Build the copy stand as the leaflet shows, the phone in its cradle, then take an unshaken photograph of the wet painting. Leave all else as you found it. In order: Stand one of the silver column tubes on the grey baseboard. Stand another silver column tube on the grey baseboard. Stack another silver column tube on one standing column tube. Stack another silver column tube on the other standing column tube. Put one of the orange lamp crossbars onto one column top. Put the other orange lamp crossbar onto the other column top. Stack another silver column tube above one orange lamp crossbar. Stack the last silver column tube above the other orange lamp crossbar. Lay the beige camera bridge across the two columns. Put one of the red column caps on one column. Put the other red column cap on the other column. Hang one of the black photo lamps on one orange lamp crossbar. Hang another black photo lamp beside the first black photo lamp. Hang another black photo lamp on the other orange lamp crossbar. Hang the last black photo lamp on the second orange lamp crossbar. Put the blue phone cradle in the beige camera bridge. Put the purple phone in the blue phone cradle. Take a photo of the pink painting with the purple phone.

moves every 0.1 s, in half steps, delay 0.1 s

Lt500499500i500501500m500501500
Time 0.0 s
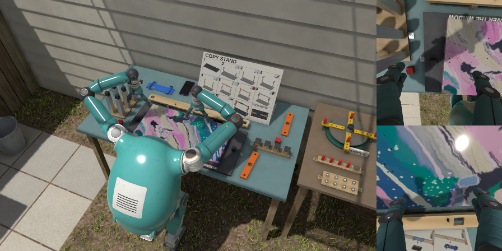C549 R500889605500600500408500539126t500425646i512574647m488574647e552842553 L405869626500600500592500460126t500575645i512426647m488426647e336827604

L491496493500502500500t500491500i500509500m500509500
L476492481500506500500t500488500i500512500m500512500
L458486469500510500500t500489500i500511500m500511500
L444482458501512498500t500492500i500511500m500511500
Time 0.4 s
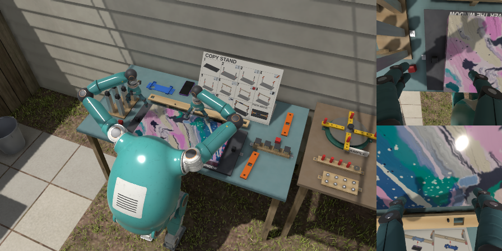C549 R500889605500600500408500539126t500425646i512574647m488574647e552842553 L403868624500600500591500459117t500567646i512434647m488434647e334828603

L441484456502512501500t500493500i500511500m500511500
L447488461500512500500t500494500i500511500m500511500
L450490463500512500500t500494500i500511500m500511500
L445490457500512500500t500494500i500511500m500511500
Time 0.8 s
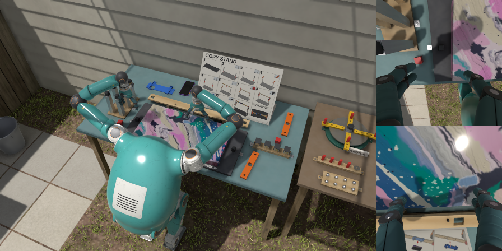C549 R500888605500600500408500539126t500425646i512574647m488574647e552842553 L391865615501600501587500451094t500558646i512447647m488447647e324832594

L448492459500512500500t500493500i500511500m500511500e461520449
L459494468500510500500t500492500i500511500m500511500e474512459
L476496481499506502500t500491500i500511500m500511500e484504475
L491498493t500491500i500505500m500505500
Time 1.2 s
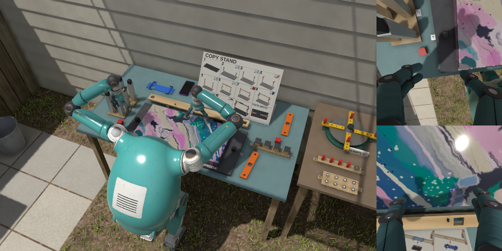C549 R500888605500600500408500539126t500425646i512574647m488574647e552842553 L380863607501600502582500443071t500549646i512461647m488461647e316836584

Lt500491500i500505500m500505500
Lt500491500
L502500501t500498499i500504499m500504499
Lt500499500i500501500m500501500
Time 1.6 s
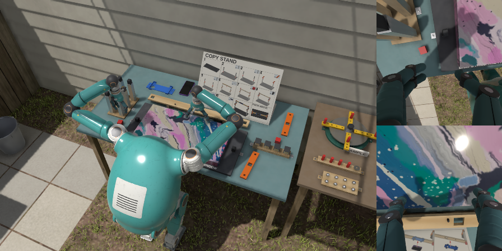C549 R500889605500600500408500539126t500425646i512574647m488574647e552841553 L379863606501600501582500443055t500538646i512467647m488467647e315836582

Lt500498500i500502500m500502500
R500490500e499512504 L500492500t500488498i500508499m500508499e497484490
R498474499e495518506 L498476499t500495500i500501500m500501500e496458479
R498458499e492510507 L500460497501500498500i500498500m500498500e497438475
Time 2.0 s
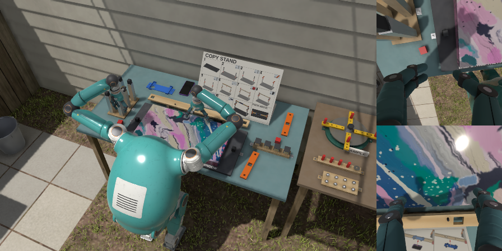C549 R500887605500600500408500539126t500425646i512574647m488574647e552842554 L379861606501600501582500443044t500533645i512471646m488471646e316835582

R500450500501500498500e488498506 L501448498e499430476
R503448500e488494506 L500446500t500501500e500432480
R500454500e487492507 L499452502i500499500m500499500e502436481
R499464502e488494506 L500462503e502438481
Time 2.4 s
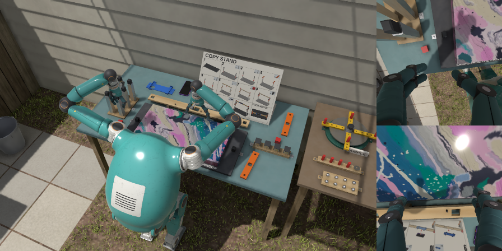C549 R500876605501600501408500539126t500425646i512574647m488574647e550843555 L379850606501600502582500443048t500533646i512468647m488468647e315821577

R500480500499500502500e490500503 L500478503499500502500e500440477
Re493510502 Le500460480
R500502500 L500502500
hold
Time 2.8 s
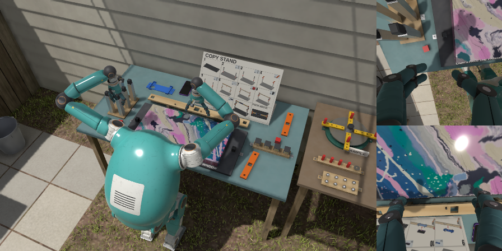C549 R500872605500600500408500539126t500425646i512574647m488574647e548843556 L380847606500600501582500443048t500533645i512468647m488468647e316809573

hold
hold
B500501500
B500504500
B499509500
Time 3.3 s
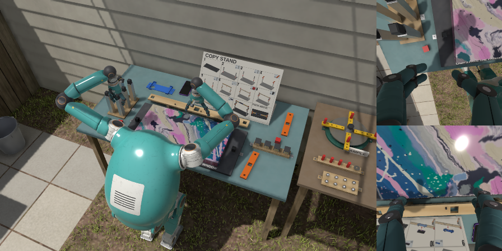C549 R500872605500600500408500539126t500425646i512574647m488574647e548843556 L380847606501600501582500443048t500533645i512468647m488468647e315809573

B499515500
B499521500
R499500502 B499525500
B498528500
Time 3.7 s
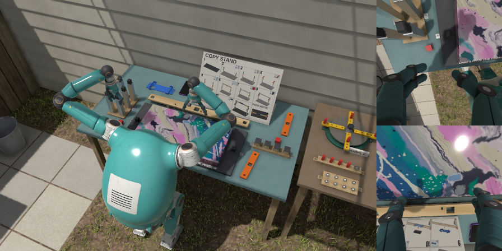C549 R494872607500600500408500539126t500425646i512574647m488574647e542843558 L374846608500600501582500443048t500533645i512468647m488468647e310809575

B498531500
B498534500
B498536500
B498537500
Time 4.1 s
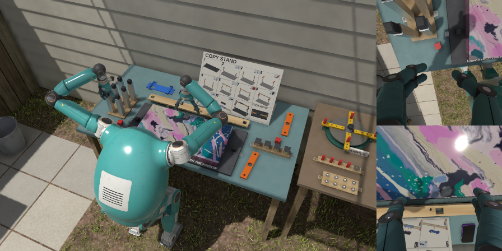C549 R482872612500600500408500539126t500425646i512574647m488574647e530843563 L362846613500600501582500443048t500533645i512468647m488468647e298809580

B497537500
B497537500
B498535500
B498533500
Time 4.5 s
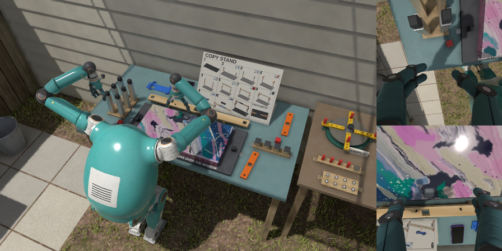C549 R467872617500600500408500539126t500425646i512574647m488574647e515843568 L346847618501600501582500443048t500533645i512468647m488468647e283809585

B498529500
B499526499
B499522500
B499517500
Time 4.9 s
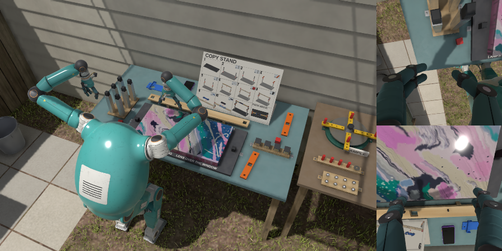C549 R454872622500600500408500539126t500425646i512574647m488574647e502843572 L334847623501600501582500443048t500533645i512468647m488468647e270809589

B499512500
B500506500
hold
hold
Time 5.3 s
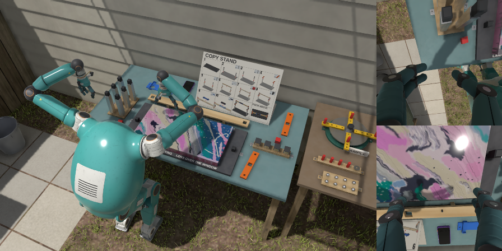C549 R449872624500600500408500539126t500425646i512574647m488574647e497843574 L329847625501600501582500443048t500533645i512468647m488468647e265809591

hold
hold
hold
hold
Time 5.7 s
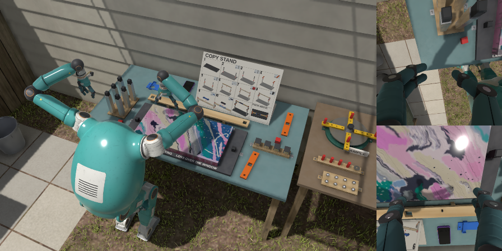C549 R450872624500600500408500539126t500425646i512574647m488574647e497843574 L329847625501600501582500443048t500533645i512468647m488468647e265809591

hold
R478496506496500502500t500507500i500493500m500493500e487486513
R457490512492500504500t500512500i500488500m500488500e472468526
R442484516492500504500t500511500i500489500m500489500e463454532
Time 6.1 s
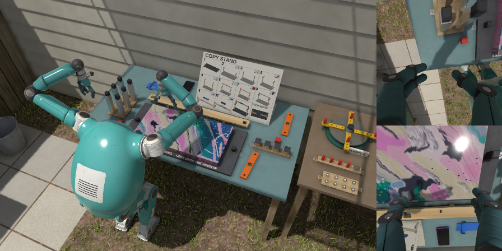C549 R446872624499600498408500539124t500429646i512570647m488570647e496842575 L329847625500600501582500443048t500533645i512468647m488468647e265809591

R436480516492498504500t500509499i500490499m500490499e458446531
R432476515493498502500t500507500i500489500m500489500e454442530
R425472515t500506500i500489500m500489500e451440527
R415466517t500506500i500488500m500488500e440430524
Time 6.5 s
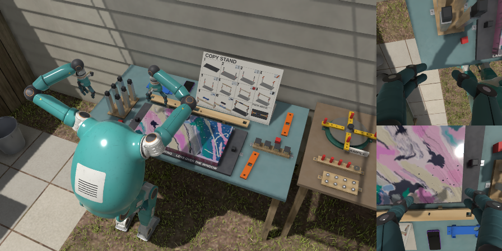C549 R435868627497600493408501538100t500440646i512557647m488557647e488831582 L329847625500600501582500443048t500533645i512468647m488468647e265809591

R407460518502500501500t500507500i500489500m500489500e427424524
R404462519504500501500t500507500i500489500m500489500e423440524
R402466517506498499500t500508500i500488500m500488500e416462526
R402468517506500499500t500508500i500488500m500488500e413472523
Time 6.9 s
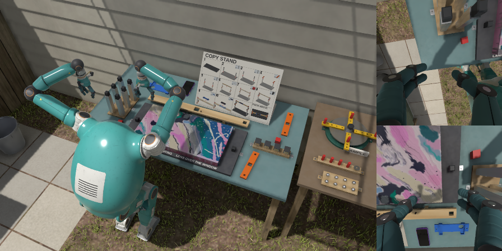C549 R413860631498600494407500538077t500449646i512542647m488542647e473817587 L329846625500600501582500443048t500533645i512468647m488468647e265809591

R401474516507500498500t500509500i500495500m500495500
R400480518507502498500t500509500i500495500m500495500
R401486519506502499500t500509500
R411494519t500502499
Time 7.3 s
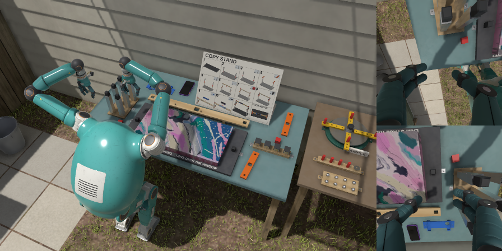C549 R391854635499600498408500539058t500459646i512534647m488534647e452812592 L329847625500600501582500443048t500533645i512468647m488468647e265809591

R424500516503500500500t500510498i500490498m500490498
R428504514503502500500t500505500i500499500m500499500
R430506514t500509499i500494499m500494499
R442510513503500500500t500501501i500504501m500504501
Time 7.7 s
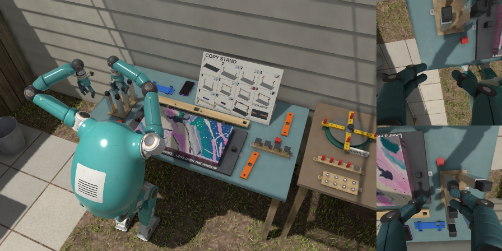C549 R375854639500600499408500539045t500467645i512529646m488529646e433812592 L329847625500600501582500443048t500533645i512468647m488468647e265809591

R457508509
R476504504
R493502502t500499500i500502500m500502500
hold
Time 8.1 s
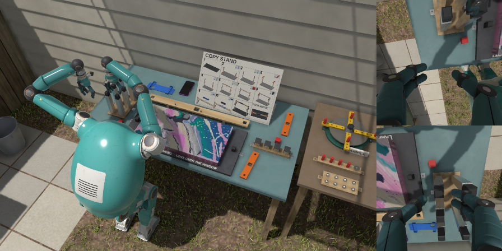C549 R367856640500600500408500539047t500467646i512531647m488531647e420814590 L329847625500600501582500443048t500533645i512468647m488468647e265809591

hold
hold
R503524502
R505550504e520518510
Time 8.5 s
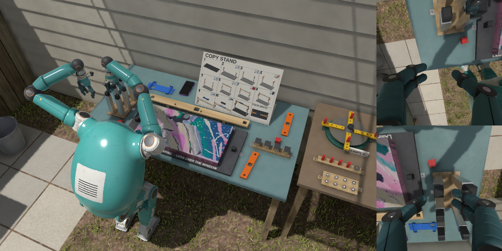C549 R367856640500600500408500539048t500467645i512532647m488532647e420814590 L329847625501600501582500443048t500533645i512468647m488468647e265809591

R505566504
R503566502
R500560500
R500546500
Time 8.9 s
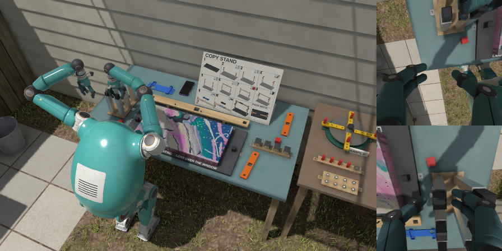C549 R368870641500600500408500539048t500467645i512532647m488532647e425819593 L329847625501600501582500443048t500533645i512468647m488468647e265809591

R500526500
hold
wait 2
Rt500505500i500495500m500495500
hold
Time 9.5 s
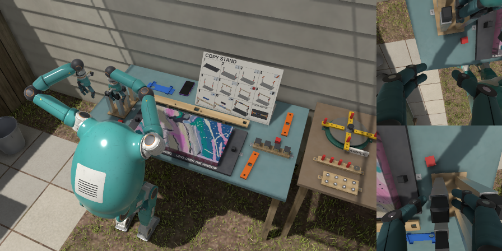C549 R368875641500600500408500539048t500467645i512532647m488532647e426823594 L329847625501600501582500443048t500533645i512468647m488468647e265809591

Rt500505500i500495500m500495500
Rt500505500i500495500m500495500
Rt500505500i500495500m500495500
Rt500505500i500495500m500495500
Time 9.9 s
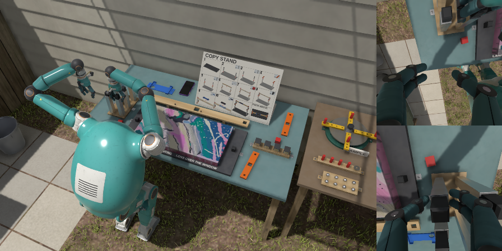C549 R368875641500600500408500539037t500473645i512526647m488526647e426823594 L329847625501600501582500443048t500533645i512468647m488468647e265809591

Rt500505500i500495500m500495500
Rt500505500i500495500m500495500
Rt500499500i500498500m500499500
Rt500510496i500492497m500492497
Rt500520491i500485494m500485494
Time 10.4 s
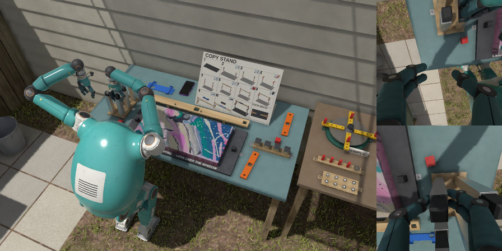C549 R368874641500600500408500539027t500477646i512522647m488522647e426823594 L329847625501600501582500443048t500533645i512468647m488468647e265809591

Rt500528487i500479492m500479492
R500488500 L501502511
R500466500i500480492 L505504529
R512448491500502500500 L509506553500498500500
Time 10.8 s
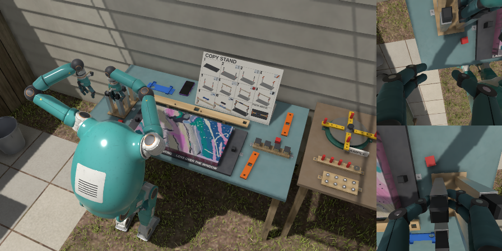C549 R368874641500600500408500539024t500479645i512520646m488520646e426822594 L329847626501600501582500443048t500533645i512468647m488468647e265809592

R533438478501504498500e541456496 L516508574
R556440465501504498500 L530510582499496502500
R570448453500506500500 L548512581499496502500
R578458446500508500500 L565512569499494502500e571554601
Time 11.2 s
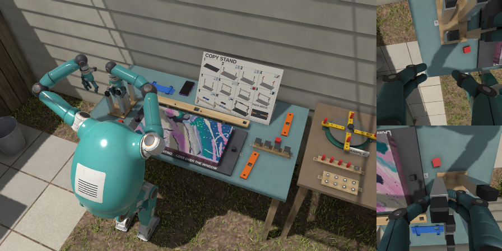C549 R374862637501600501409500541024t500479645i512520646m488520646e434815593 L333848640501600500583500444048t500533645i512468647m488468647e271818608

R582462445501508498500 L582508551500490500500e578526582
R583466440501506498500 L591504530502486501500e577500563
R583472440498506499500 L596508514500484503500e573488550
R584476441498508499500 L589508506500484500500e562476534
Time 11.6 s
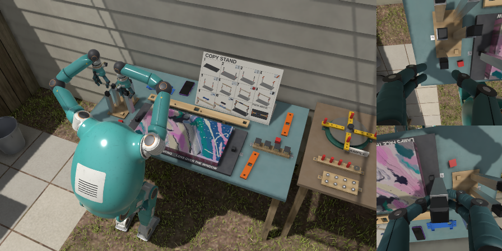C549 R391854625501600503411500546024t500479645i512520646m488520646e456809590 L349850651500600499587500450048t500533645i512468647m488468647e287825627

R584478441500508500500 L575510505500486500500e554476525
R585482440501508498500 L563512511500490500500e545478517
R585486440500506497500e584492449 L557518522501494498500e542484518
R584488441498506499500e582494445 L549518528e539494515
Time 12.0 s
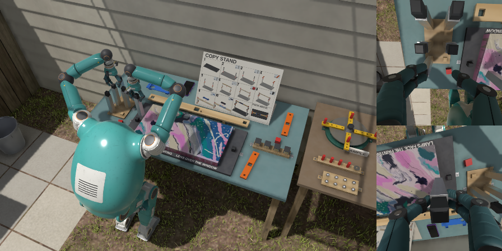C549 R407849614501600504413499550024t500479645i512520646m488520646e476807582 L364852653499600499591500458048t500533645i512468647m488468647e300821634

R586488443500508500500e578498439 L539516525501498498500
R587492444501508498500e575502434 L525512517
R588494442500508497500e572504427 L511506509
R587496444500508497500e572510422
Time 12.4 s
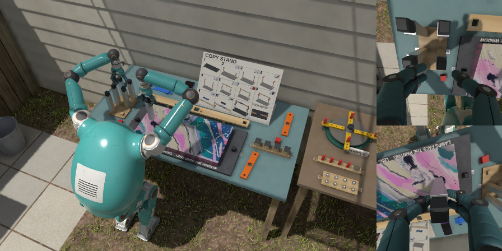C549 R426847601502600504416499555024t500479645i512520646m488520646e493807569 L374856658500600499592500461048t500533645i512468647m488468647e307820637

R589496445501508498500e565510414
R588498447501508498500e560510407
R585500447501508498500
R574500454501506498500
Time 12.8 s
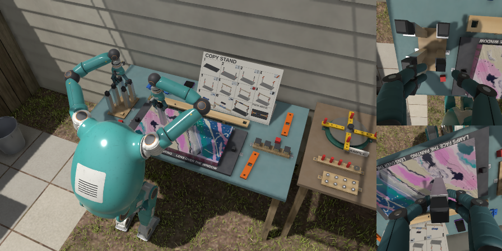C549 R447846588504600506420500560024t500479645i512520646m488520646e508809550 L375856659500600499592500461048t500533645i512468647m488468647e307820637

R564502461498506499500
R562502463500506497500
R573504458501506498500
R581506452501508498500
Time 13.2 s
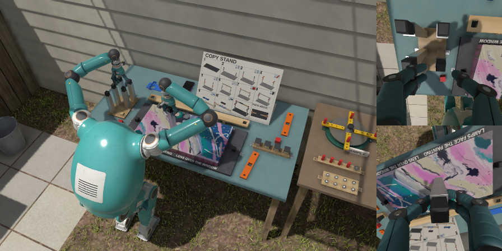C549 R462847579505600506423500564024t500479645i512520646m488520646e515812532 L375856659500600499592500461048t500533645i512468647m488468647e307820637

R582508450501508498500
R569508457502506497500
R550506468
R530504481500502497500
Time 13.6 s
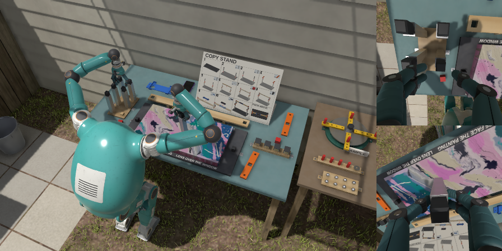C549 R479849569506600507427499568024t500479645i512520646m488520646e518815509 L375856659500600499592500461048t500533645i512468647m488468647e307820637

hold
R503500500
hold
hold
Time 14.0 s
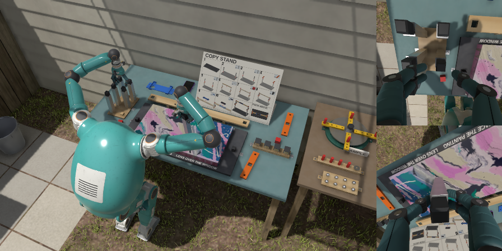C549 R483849567507599507427500568024t500479645i512520646m488520646e517816503 L375856659500600499592500461048t500533645i512468647m488468647e307820637

hold
L501522498
L503546500502500501500
L502564501
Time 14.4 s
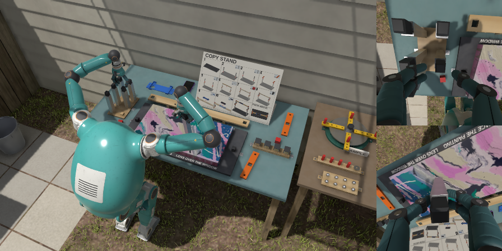C549 R483849567507599507427500569024t500479645i512520646m488520646e517816503 L375859658500600500592500461048t500533645i512468647m488468647e307821637

L503568500
L502560501
L500546500501500498500
L500526500
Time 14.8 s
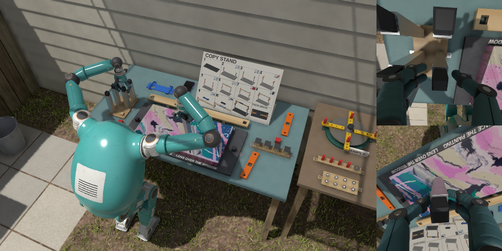C549 R483849567507599507427500569024t500479645i512520646m488520646e517816503 L375872659499600500592501461048t500533645i512468647m488468647e306826637

hold
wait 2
Lt500495500i500505500m500505500
hold
Lt500495500i500505500m500505500
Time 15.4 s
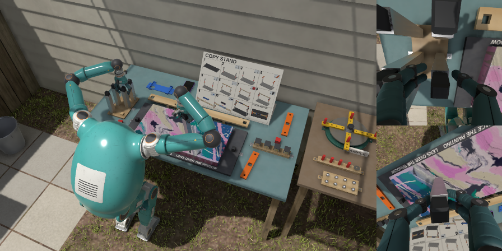C549 R483849567507599507427500569024t500479645i512520646m488520646e517816503 L375874659500600501592500461047t500532645i512469647m488469647e305828637

Lt500495500i500505500m500505500
Lt500495500i500505500m500505500
Lt500495500i500505500m500505500
Lt500495500i500505500m500505500
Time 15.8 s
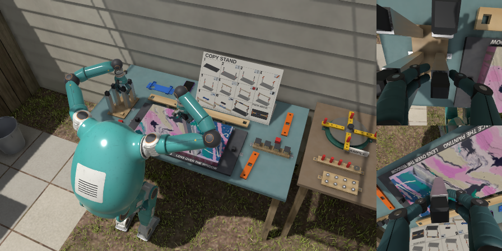C549 R483849567507599507427500569024t500479645i512520646m488520646e517816503 L375874659500600501592500461034t500526645i512475647m488475647e305828637

Lt500495500i500505500m500505500
Lt500500499i500505500m500505500
Lt500494498i500504499m500504499
Lt500483494i500511496m500511496
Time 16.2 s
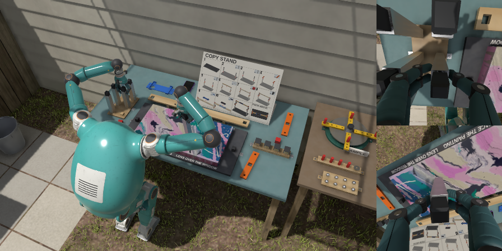C549 R483849567507599507427500569024t500479645i512520646m488520646e517816503 L375874659500600501592500461028t500524646i512479647m488479647e305828637

Lt500473489i500517493m500517493
R511500496500506500500 L500488500t500472487i500520492m500520492
R530498491500514500500 L501468498t500472487i500521492m500521492
R551498487501520498500 L505452484t500473487
